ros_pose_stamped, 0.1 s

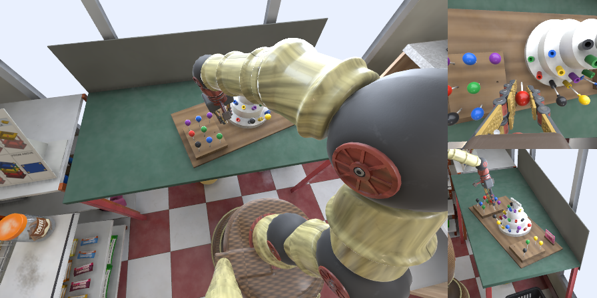R 493 128 139, 22 -19 -96, 26 -93 25, 21. Camera 38 186 721, 47 -5 -88, -11 -99 0
pose: {position: {x: 0.4932, y: 0.1275, z: 0.1394}, orientation: {x: 0.978, y: 0.146, z: 0.095, w: 0.112}}
gripper: {position: 0.0212}

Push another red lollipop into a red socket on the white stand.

pose: {position: {x: 0.4950, y: 0.1020, z: 0.1360}, orientation: {x: 0.962, y: 0.139, z: 0.152, w: 0.177}}
gripper: {position: 0.0121}
